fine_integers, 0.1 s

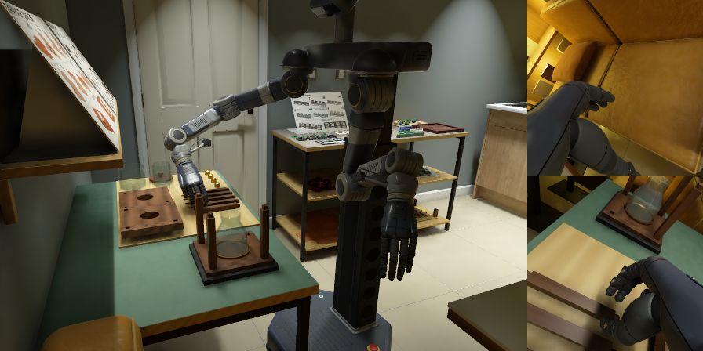R 490 -130 54, -22 2 -98, 7 100 0, 27, tips 15 26 124, 24 68 125, 6 68 126, -10 40 66, -22 39 59. L 223 481 86, 0 0 -100, -70 -72 0, 96, tips 15 12 123, 21 -106 124, 4 -106 125, -13 -107 122, -28 -104 102. Base. Camera 810 1046 547, -41 -86 -32, -90 43 0
48984,-12976,5387,-964,-29166,-160,2726,1502,2570,12420,2403,6819,12531,639,6773,12571,-1017,3990,6580,-2167,3940,5910,22293,48103,8635,-29087,11805,35,9600,1503,1198,12309,2111,-10566,12424,401,-10620,12530,-1256,-10691,12154,-2816,-10436,10223,0,0,0

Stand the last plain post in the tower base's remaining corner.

48869,-13039,4151,-1106,-29120,-51,2777,1427,2524,12416,2404,6808,12529,637,6768,12574,-1026,4060,6620,-2098,3945,5847,22289,48092,8638,-29086,11804,47,9600,1501,1198,12309,2112,-10566,12424,401,-10620,12530,-1257,-10690,12154,-2817,-10436,10223,11,0,1
